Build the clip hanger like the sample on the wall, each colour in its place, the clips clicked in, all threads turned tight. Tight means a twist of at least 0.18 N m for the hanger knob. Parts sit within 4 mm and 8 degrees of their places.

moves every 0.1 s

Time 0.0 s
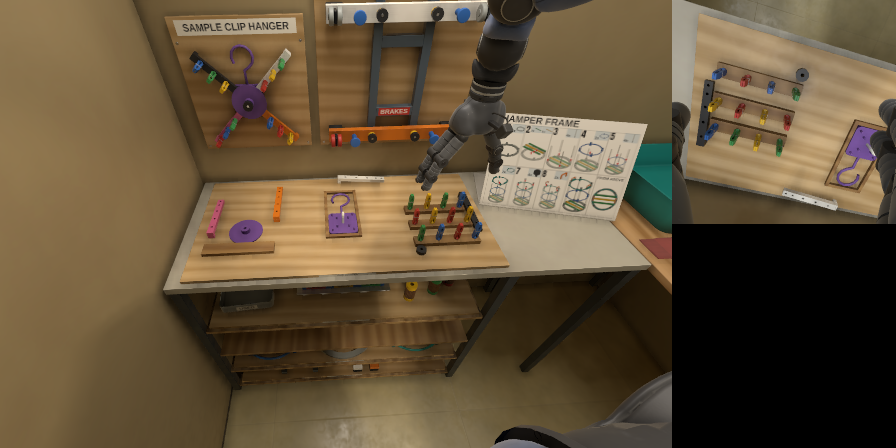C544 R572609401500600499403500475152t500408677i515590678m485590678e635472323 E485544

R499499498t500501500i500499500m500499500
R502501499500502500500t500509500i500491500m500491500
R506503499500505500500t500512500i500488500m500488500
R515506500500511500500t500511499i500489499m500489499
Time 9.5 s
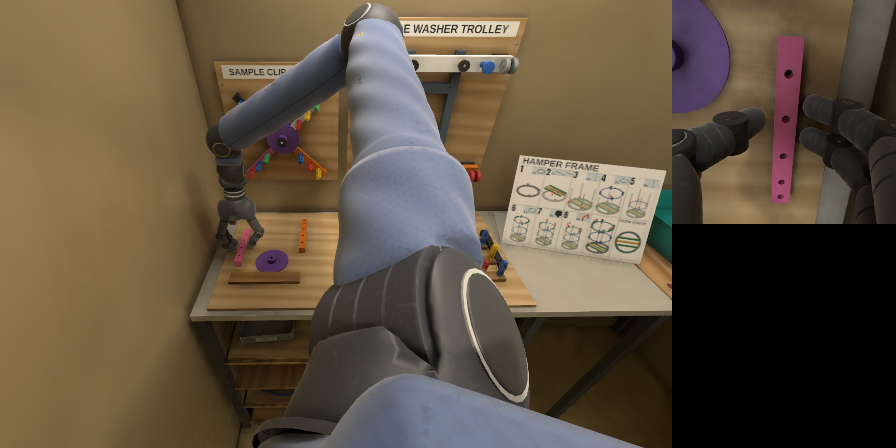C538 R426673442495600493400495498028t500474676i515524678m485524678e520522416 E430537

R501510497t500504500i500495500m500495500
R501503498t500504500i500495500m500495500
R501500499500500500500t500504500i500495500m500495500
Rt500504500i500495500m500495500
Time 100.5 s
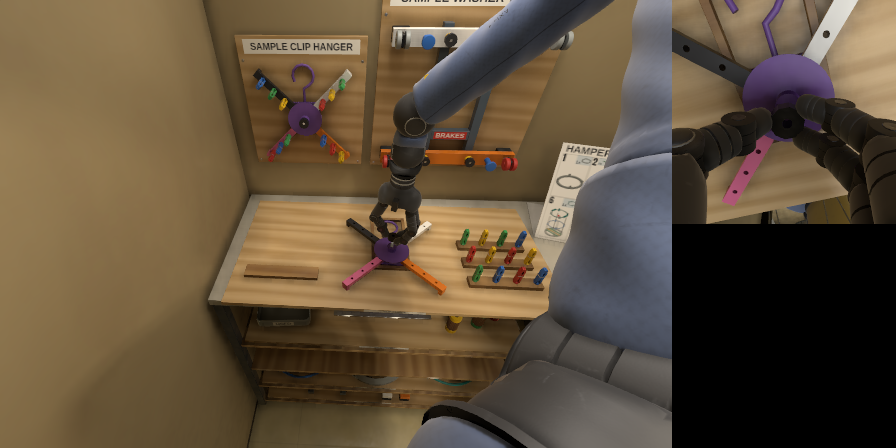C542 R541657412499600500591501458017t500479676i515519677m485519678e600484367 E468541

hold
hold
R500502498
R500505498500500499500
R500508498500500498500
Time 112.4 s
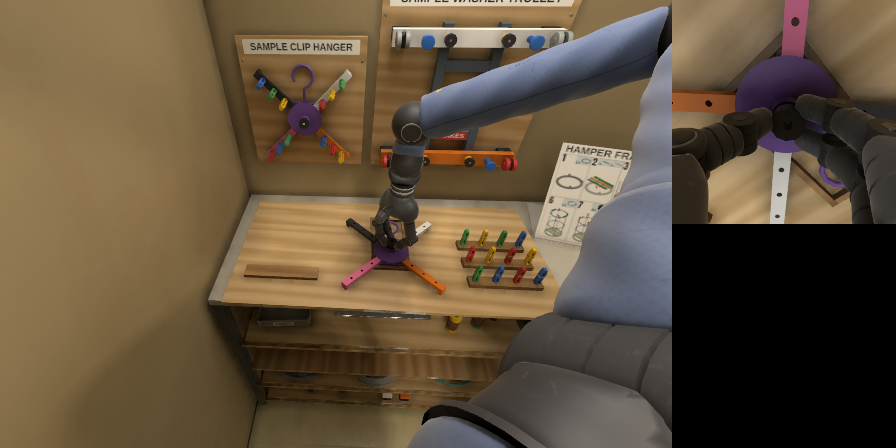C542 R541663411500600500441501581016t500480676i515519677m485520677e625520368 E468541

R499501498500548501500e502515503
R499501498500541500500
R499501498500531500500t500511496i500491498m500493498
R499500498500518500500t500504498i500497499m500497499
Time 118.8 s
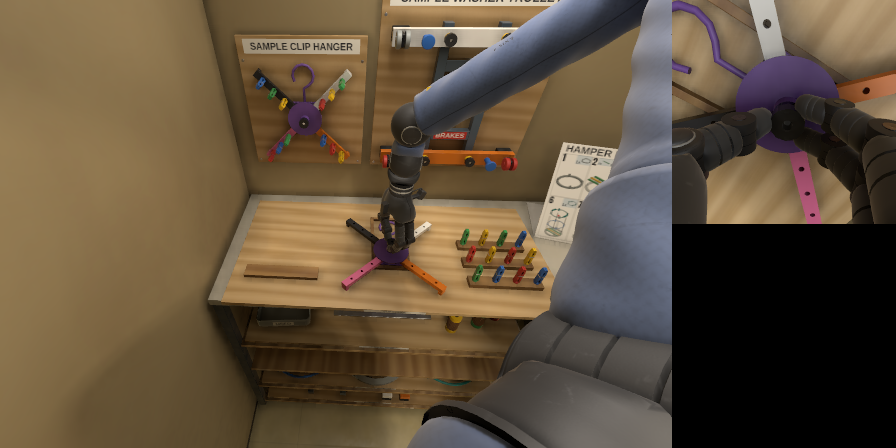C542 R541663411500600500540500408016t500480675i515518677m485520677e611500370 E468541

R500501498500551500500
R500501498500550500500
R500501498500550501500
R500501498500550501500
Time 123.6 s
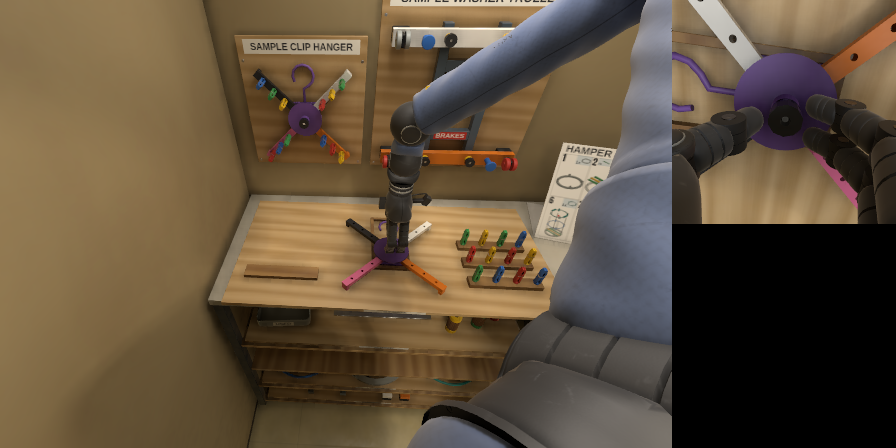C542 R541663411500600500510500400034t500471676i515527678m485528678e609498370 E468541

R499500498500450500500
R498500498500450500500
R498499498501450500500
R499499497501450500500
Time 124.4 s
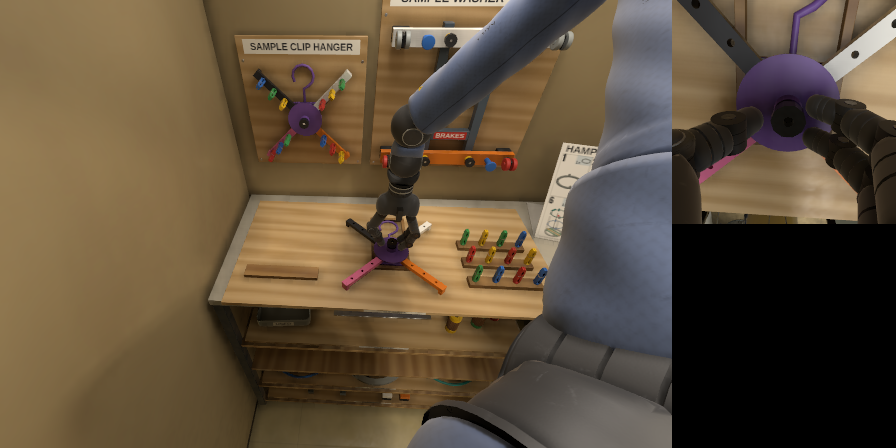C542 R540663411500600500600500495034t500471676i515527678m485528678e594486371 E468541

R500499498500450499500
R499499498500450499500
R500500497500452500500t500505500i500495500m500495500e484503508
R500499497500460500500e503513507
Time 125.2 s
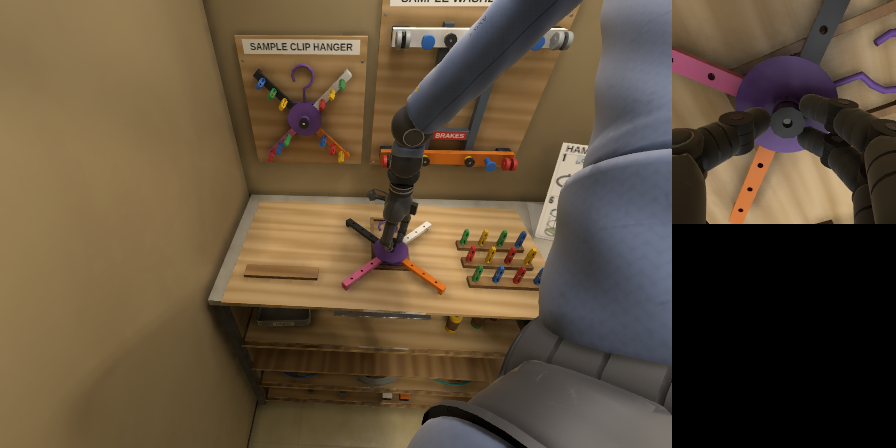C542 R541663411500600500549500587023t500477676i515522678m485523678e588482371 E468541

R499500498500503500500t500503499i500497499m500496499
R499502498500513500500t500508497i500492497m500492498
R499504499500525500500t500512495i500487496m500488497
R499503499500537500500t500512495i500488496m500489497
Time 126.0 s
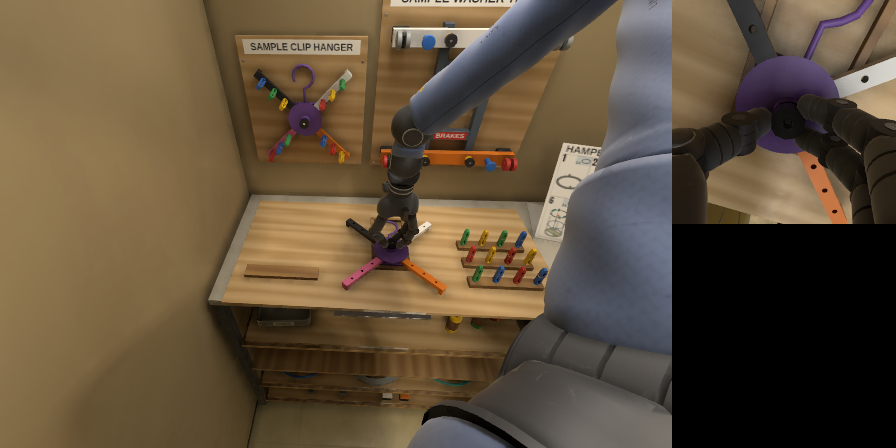C542 R540664411500600500599500516018t500479676i515520677m485521678e599489371 E468541

R500502499500552500500
R500502498500550500500
R500502498500547500500e503517508
R501502498500546500500
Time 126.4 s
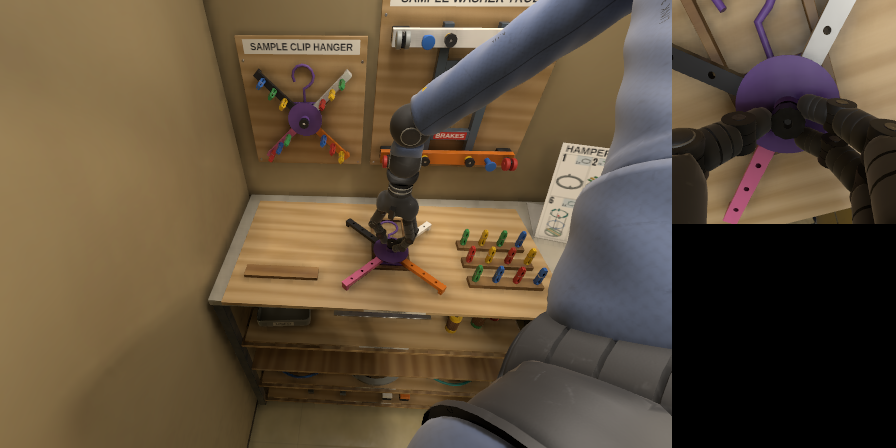C542 R540664412500600501584500445018t500479676i515520677m485520678e605495371 E468541

R501502498499547500500
R501502498500549501500
R501502498500551500500
R501502498500551500500
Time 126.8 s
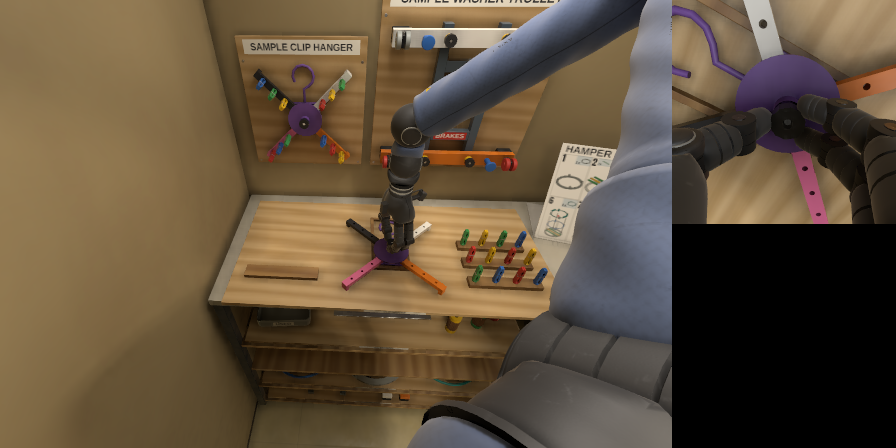C542 R541664412500600500527500404018t500479676i515520677m485520678e610500370 E468541

R500502498500551500500
R500502497500551500500
R500502497499551501500
R500502497499550501500
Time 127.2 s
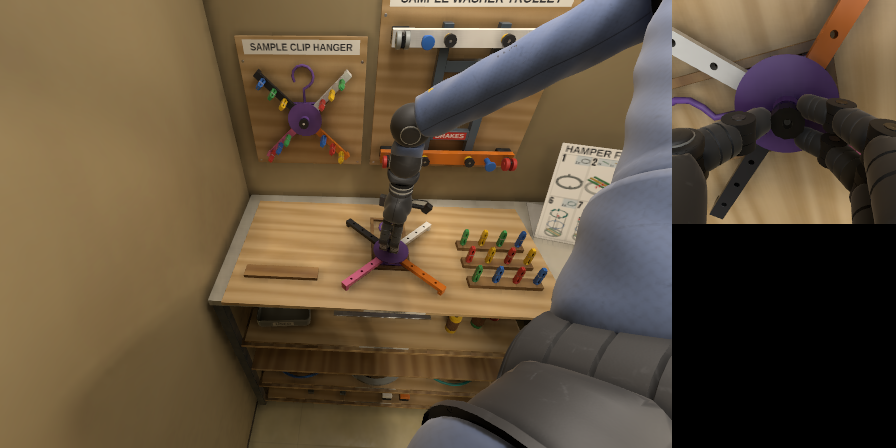C542 R541664412500600500462500407018t500479676i515520677m485520678e616507370 E468541

R500501497500549500500
R500501497500549500500
R499502497500548500500
R499502497500549500500
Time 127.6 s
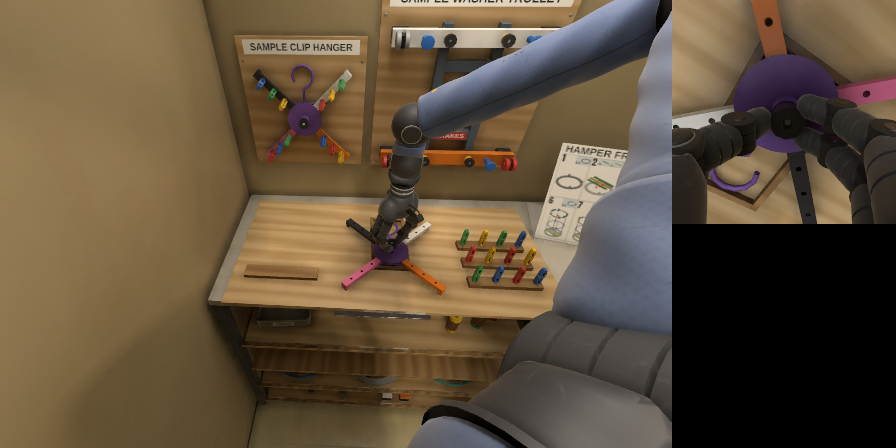C542 R541664411500600500410500456018t500479676i515520677m485520678e620512369 E468541

R499501497499549500500
R499501498499548501500
R499502498500548501500
R498501497500549500500
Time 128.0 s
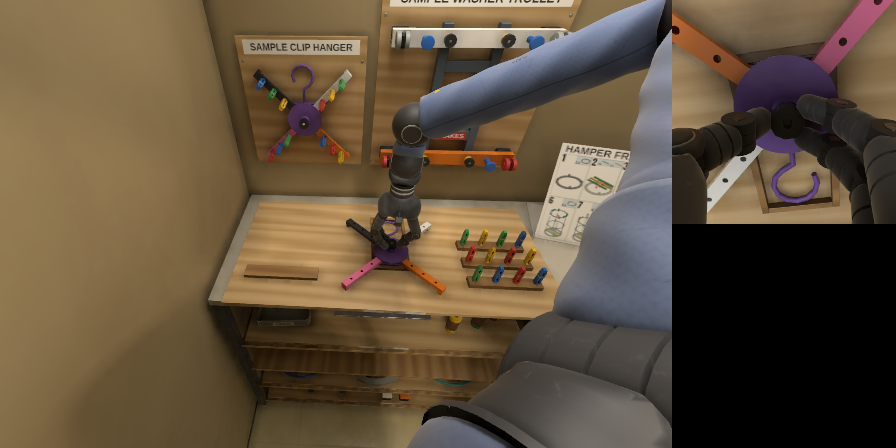C542 R541664411500600499403500526018t500479676i515520677m485520678e623516369 E468541

R498501497500549500500i500490497e501517505
R498502498500549500500
R498501498500549501500
R498501498500548501500
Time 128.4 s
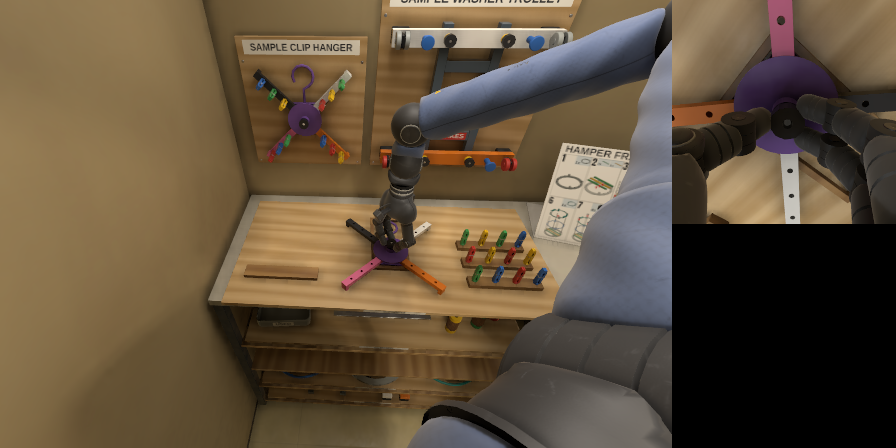C542 R541664411500600500445500584018t500479676i515520677m485520678e625521369 E468541

R499502498500543500500
R499501498500535500500t500513495m500491497
R499500498500523500500t500506498i500495499m500496499
R499499498500510500500t500499500i500501500m500501500
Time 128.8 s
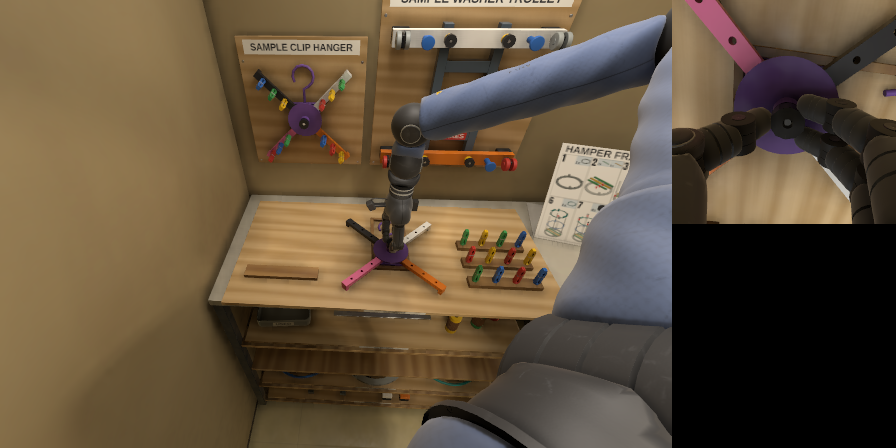C542 R541664411500600500502500600019t500479676i515520678m485520678e626522369 E468541

R499499499500503500500t500498500i500501500m500502500
Rt500497500i500503500m500503500
Rt500497500i500504500m500504500
Rt500496500i500505500m500505500
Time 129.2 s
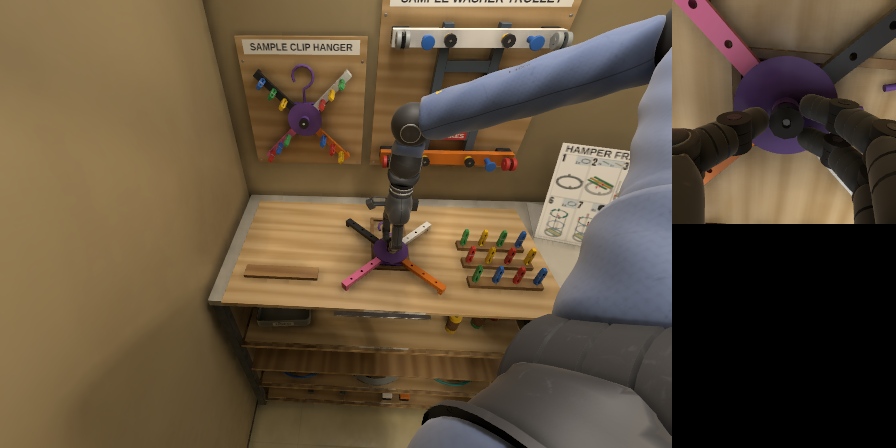C542 R541664411500600500505500600025t500475676i515523678m485524678e626522368 E468541

Rt500496500i500504500
hold
hold
R500499498500492500500i500501500e496505504
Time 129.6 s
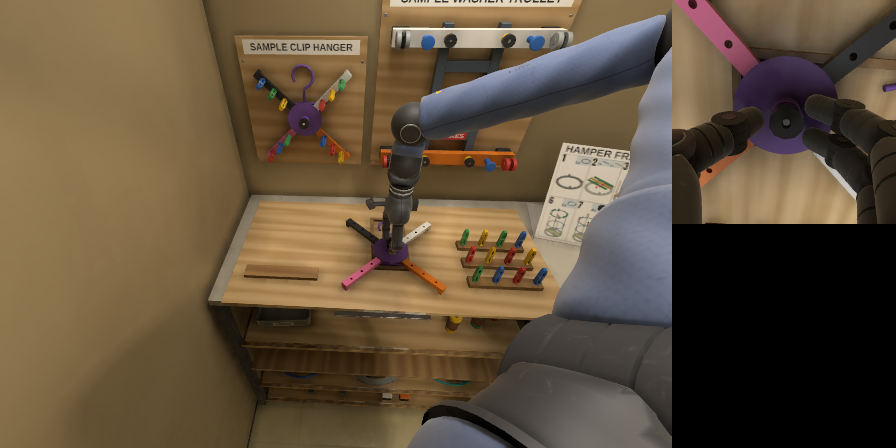C542 R541664411500600500505500600033t500471676i515527678m485527678e626522368 E468541

R500498498500480500500
R499498498500468500500
R499498498500458500500
R499499499500453500500e484486507
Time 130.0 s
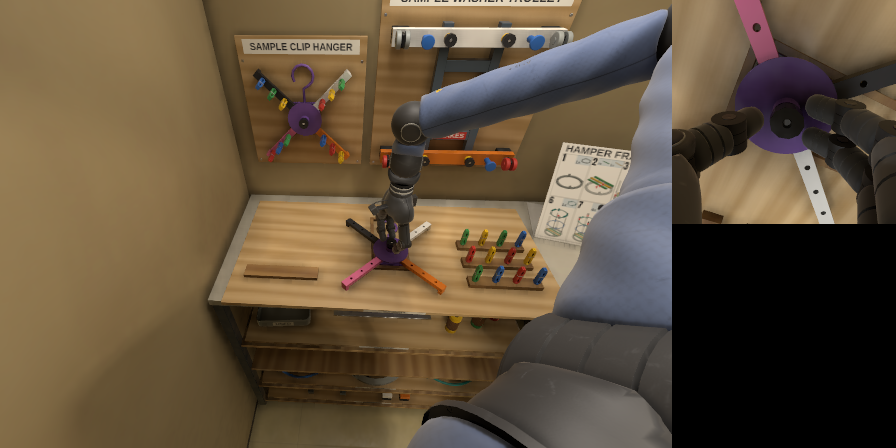C542 R541663411500600499461500592033t500471676i515527678m485527678e625520368 E468541

R500500499501452499500e482482507
R500499499501451499500
R501499498500451500500
R500499499500452500500
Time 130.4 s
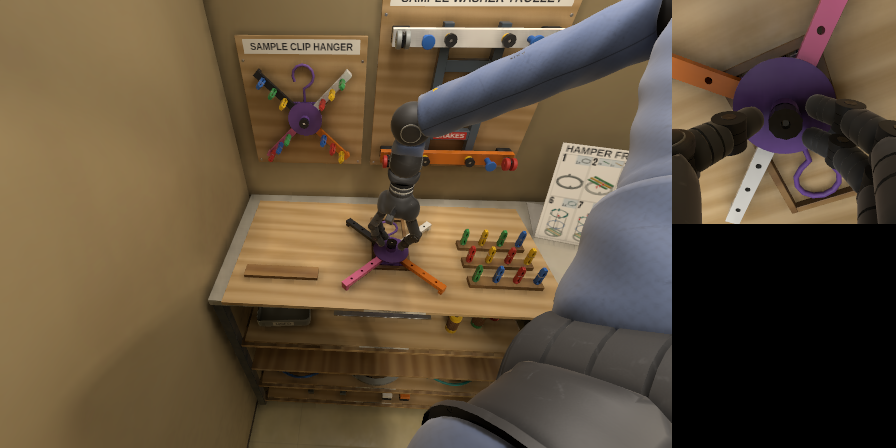C542 R541663411500600500409500542033t500471676i515527678m485527678e621512369 E468541

R500500500500451500500
R499499500500451499500
R499499499501451500500
R499499499501452500500
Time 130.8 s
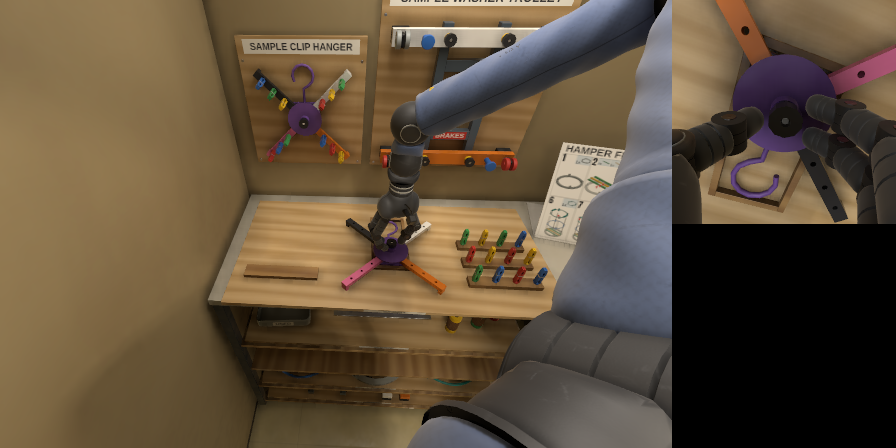C542 R541663411500600500404500470033t500471676i515527678m485527678e616506369 E468541

R500500498500452500500
R499499499500451499500
R498499499501451499500
R498499499501452500500
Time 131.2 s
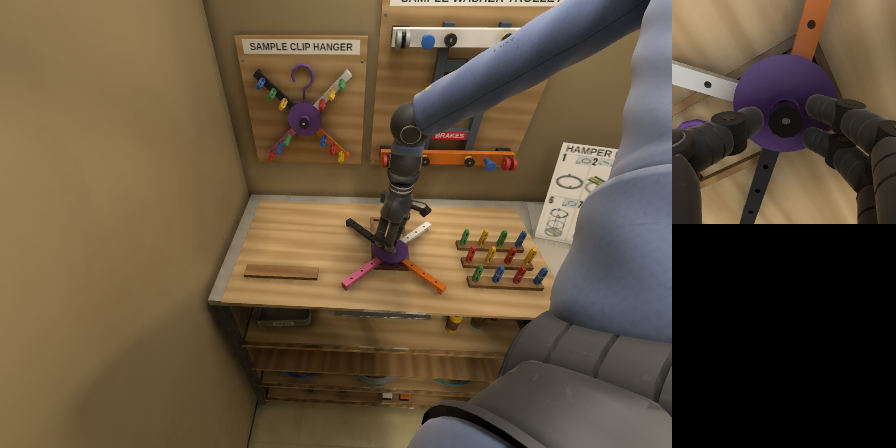C542 R541663411501600500449500414033t500471676i515527678m485527678e610500370 E468541

R499499498500452500500
R499500498500451500500
R498500498500453500500e485500508
R499500498500455500500e489505508
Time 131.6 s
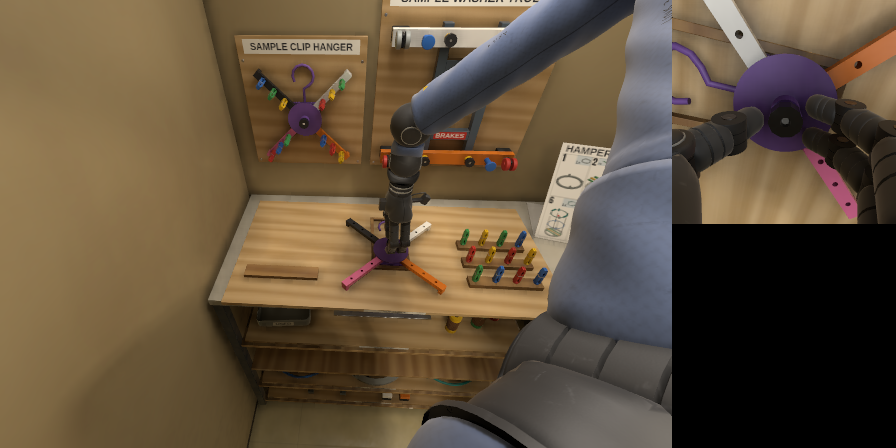C542 R541663412500600500510500400033t500471676i515527678m485527678e605495371 E468541

R499499498501456500500
R499499498501455500500
R498499498500453500500
R498499497500451499500
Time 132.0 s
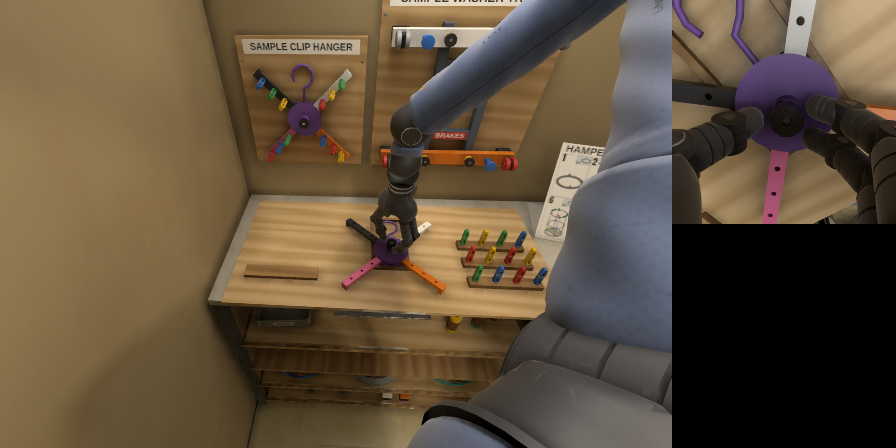C542 R540663411500600500576500436033t500471676i515527678m485527678e600490371 E468541

R499500497501451499500
R499500498501452500500
R500499498500452500500
R500499497500451500500
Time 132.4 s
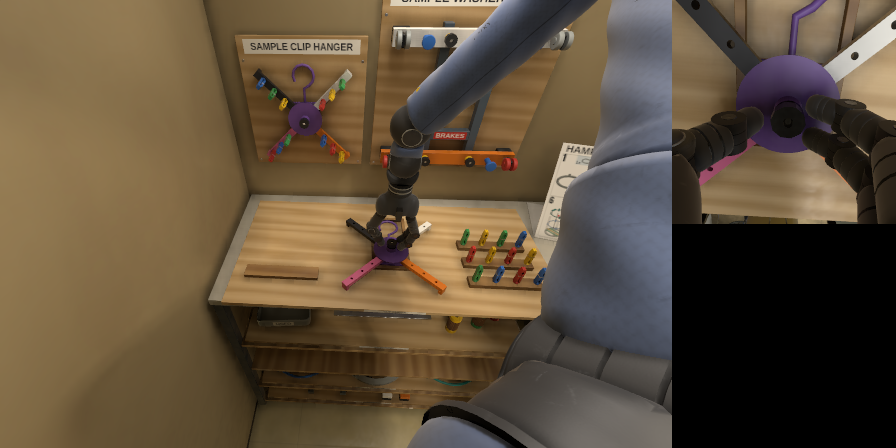C542 R540663411500600500600500503033t500471676i515527678m485527678e592484371 E468541

R499499497500450500500
R500499498500450500500m500499500
R500499498500455500500t500504500i500495500m500495500e493509508
R500500498500464500500e518523508
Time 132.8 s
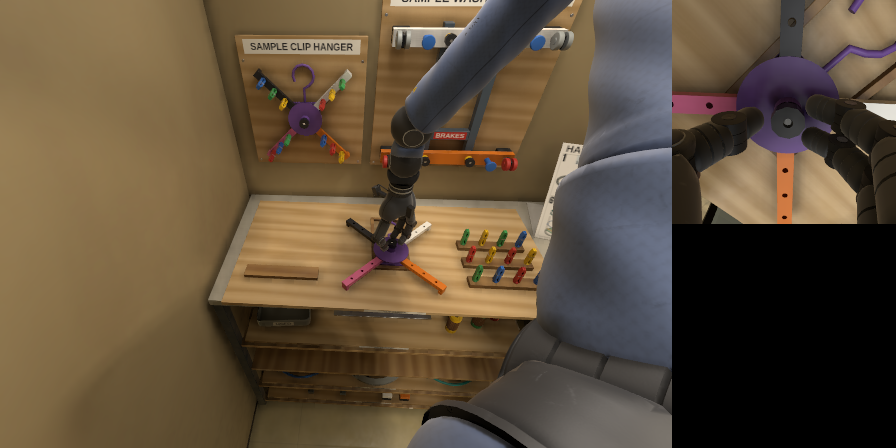C542 R541663411500600500573500569031t500472676i515527678m485526678e586480371 E468541

R501500498500477500500t500504500m500495500e524527508
R501500499500490500500t500504500i500495500m500495500
Rt500504500m500495500
Rt500504500i500495500m500495500
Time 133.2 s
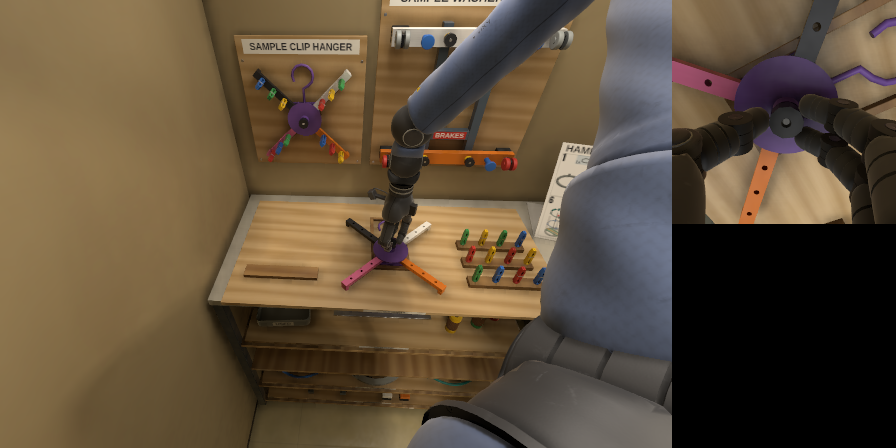C542 R540663411500600499556501583021t500477676i515521678m485520678e591484371 E468541

R498500498500508500500t500501500i500499500m500499500
R499503498500520500500t500507497i500494497m500493497
R499504498500533500500t500514494i500488495m500487495
R499503499500544500500t500518493i500485495m500484494
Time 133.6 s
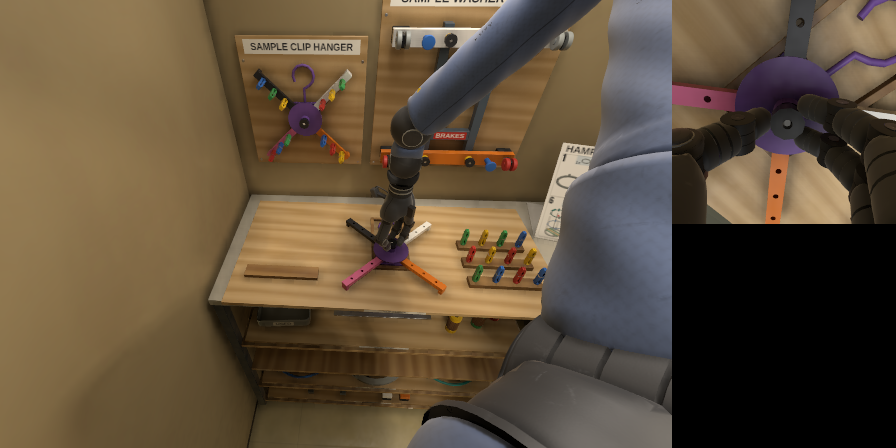C542 R540664411500600500576500565018t500479676i515520677m485520678e595487371 E468541

R499502499500550500500
R499501499500550500500
R499501499500549500500
R500501498500548501500
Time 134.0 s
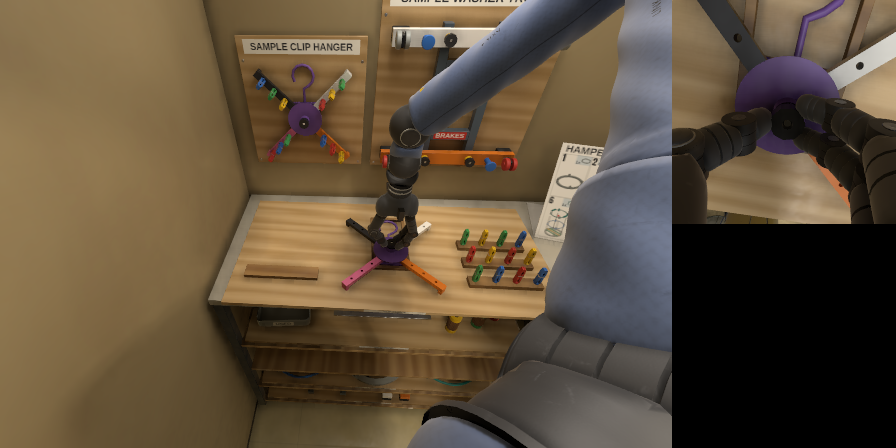C542 R540664411500600500600500498017t500480676i515519677m485519678e602493371 E468541

R500501498500546501500e508519506
R500501498500545500500
R499502498500547500500
R499501499500548500500
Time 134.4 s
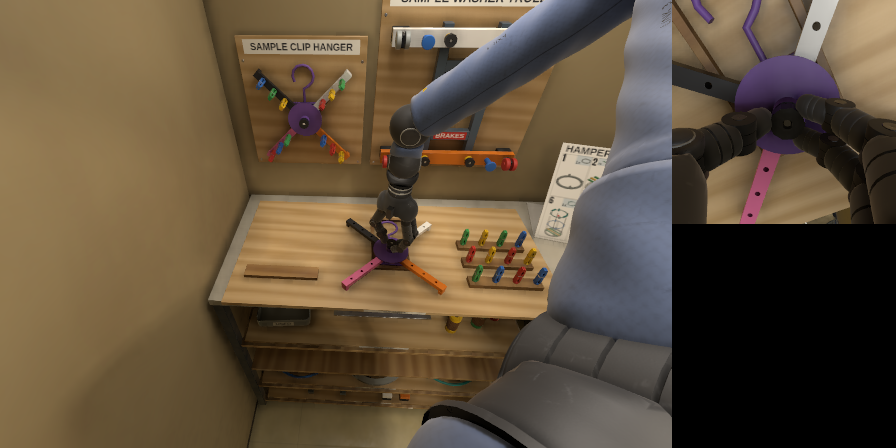C542 R540664411500600500576500435017t500480676i515519677m485519677e607497371 E468541

R500501499500549500500
R500501498500549501500
R500501498500550501500
R500501498500550500500
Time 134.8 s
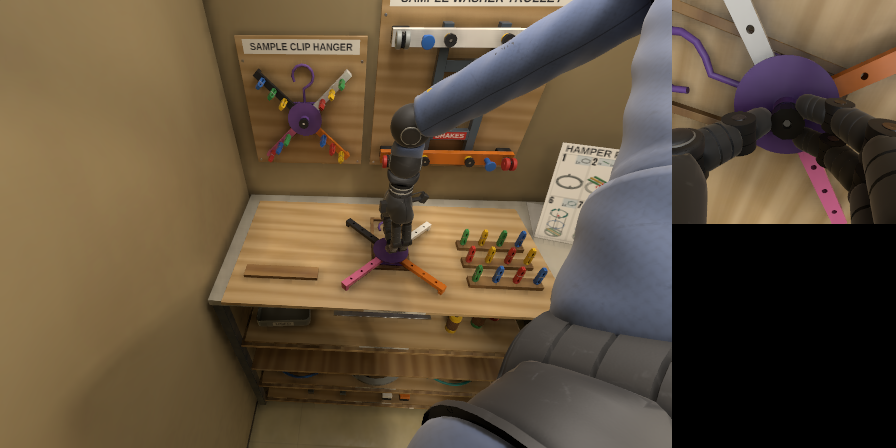C542 R541664412500600500514500401017t500479676i515519677m485519677e613503370 E468541

R499501498500550500500
R499501498500550500500
R500501498500549501500
R500501498500549501500
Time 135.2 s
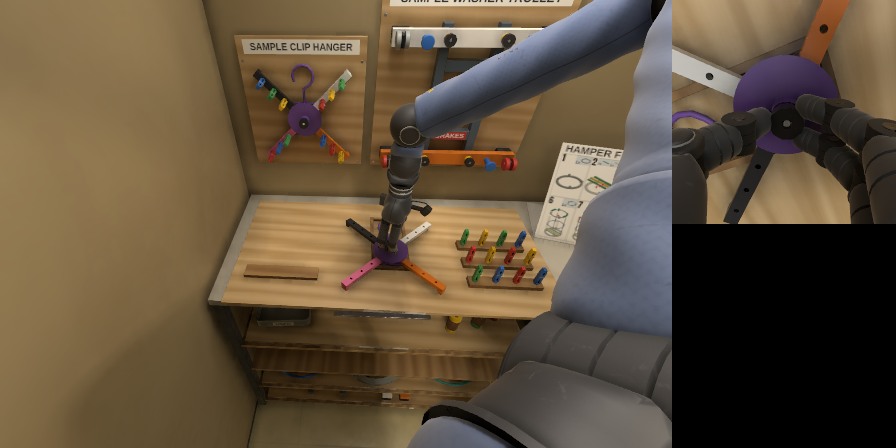C542 R541664412501600500452500412017t500479676i515519677m485518677e617509370 E468541

R499501498500550500500
R499501498499550500500
R499501498500550500500
R499501498500549500500
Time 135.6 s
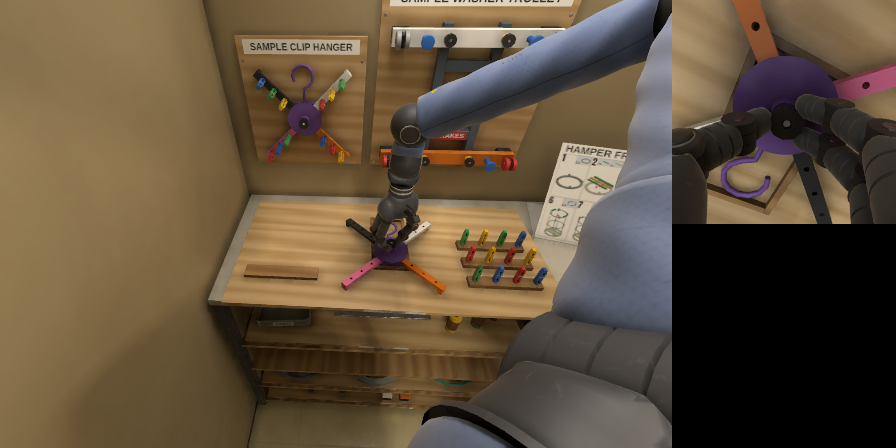C542 R541664411501600500403500476017t500479676i515519677m485518677e620513370 E468541

R499501498500543501500e503518504
R499501498500534501500
R499501498500521500500
R499501498500509500500
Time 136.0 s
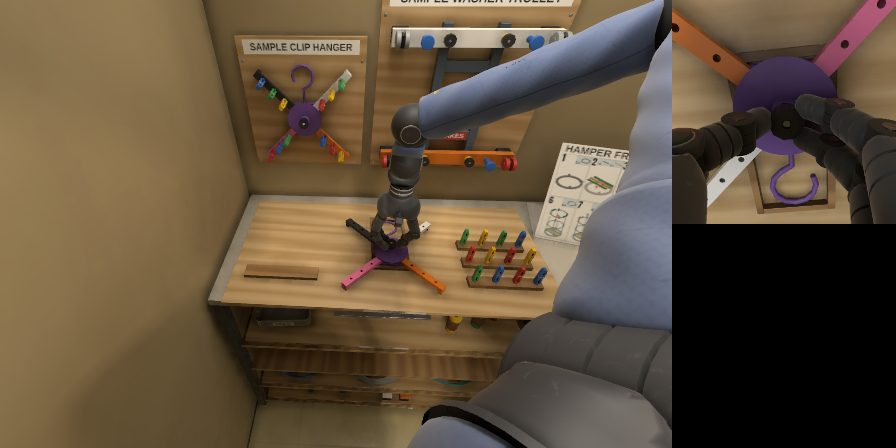C542 R541664411500600500403500525017t500479676i515518677m485519678e622517369 E468541

hold
hold
R499501498500521500500t500521491i500485495m500483494e503519504
R498501498500540500500t500527487i500480492m500478491
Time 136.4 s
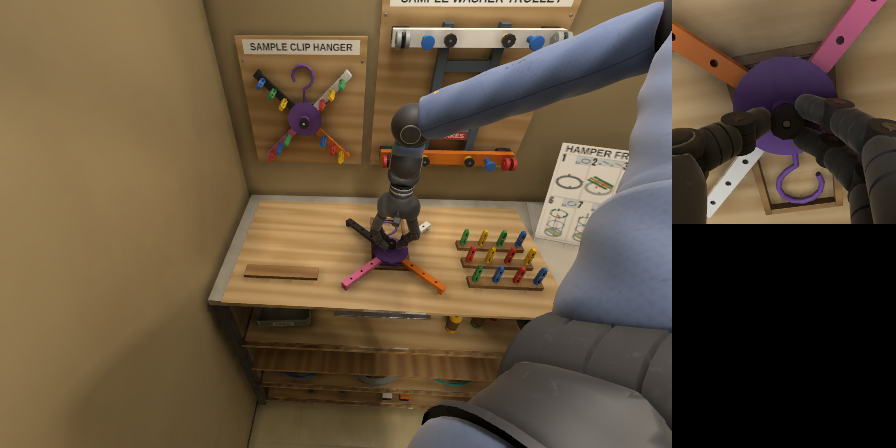C542 R541664411500600500407500537017t500479676i515518677m485519678e624519369 E468541

R498501498500533500500t500528486m500477490
R498501498500514500500
hold
hold
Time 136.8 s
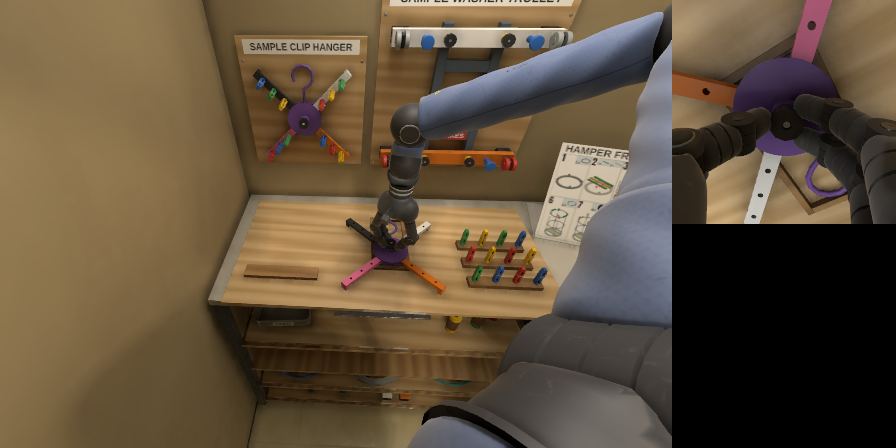C542 R541664411500600500421501561016t500479676i515517677m485519678e625521369 E468541

R499501498500515500500
R499501498500527500500
R499501498500521500500
hold
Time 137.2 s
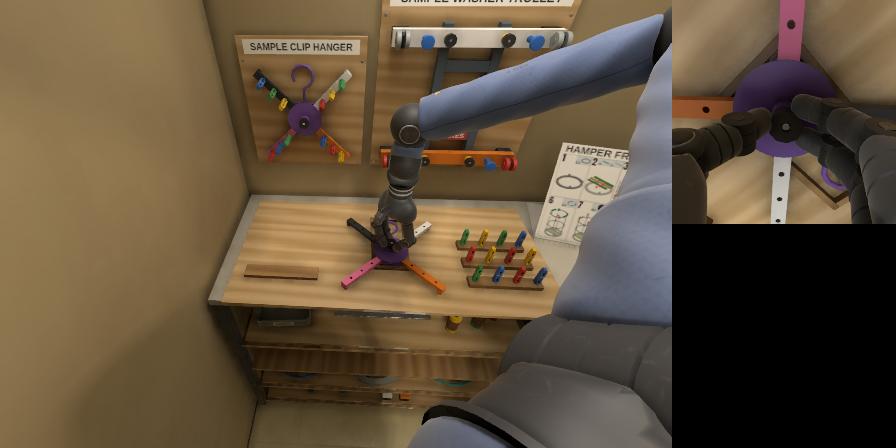C542 R540664411500600500438500578015t500479676i515515677m485520678e625522369 E468541

Ri500485493m500474489
hold
R500500499500498500500
R500500499500483500500
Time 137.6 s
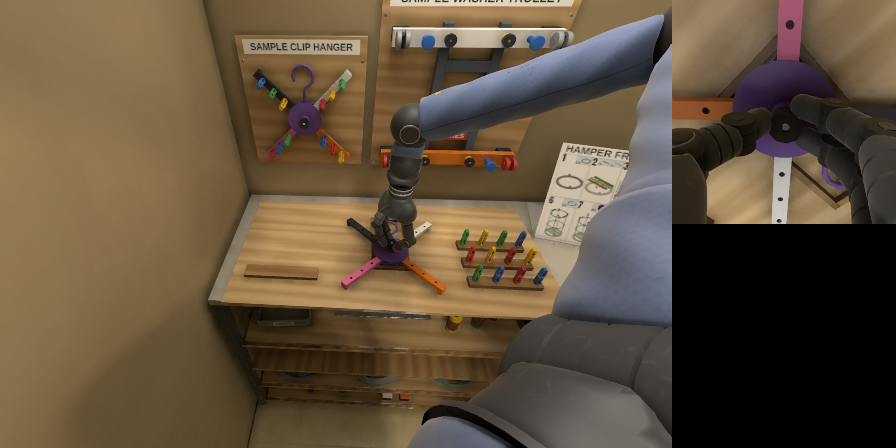C542 R540664411500600500434500576015t500479676i515515677m485520678e626522369 E468541

R501500499500467500500e493502505
R501500500500459500500
R500500501500460500500i500489496
R499500501500474500500
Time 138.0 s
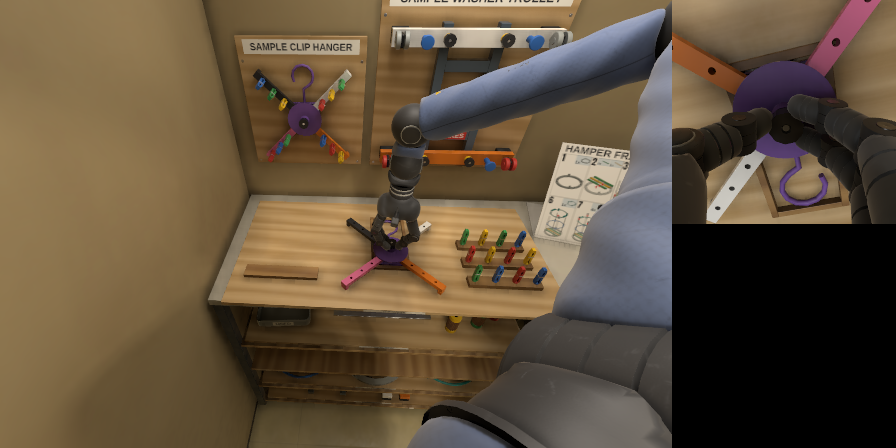C542 R541664410500600499405500530014t500480675i515512676m485520678e625520369 E468541

hold
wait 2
R499499501t500514494i500495498m500486495
R499498501t500499500i500499500m500499500
Rt500499500i500501500m500501500
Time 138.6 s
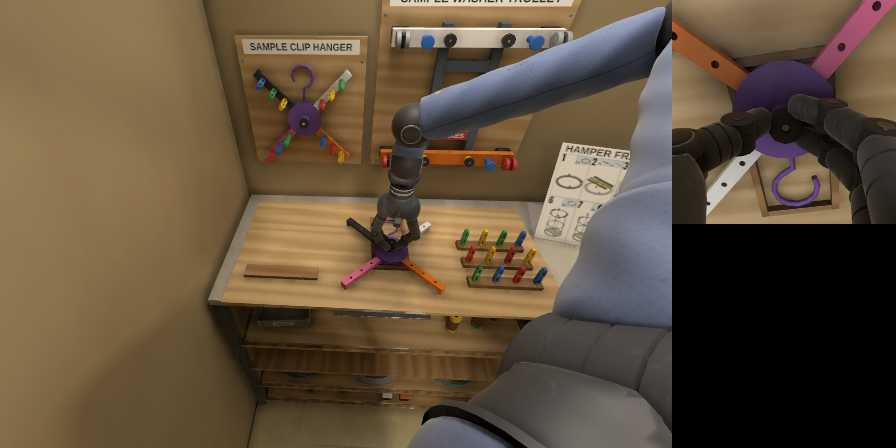C542 R541664411500600499404500527015t500478676i515513676m485521678e624519369 E468541

Rt500498500i500503500m500503500
Rt500498500i500505500m500504500
R500498500t500492500i500514501m500508500
R499494500t500490500i500518502
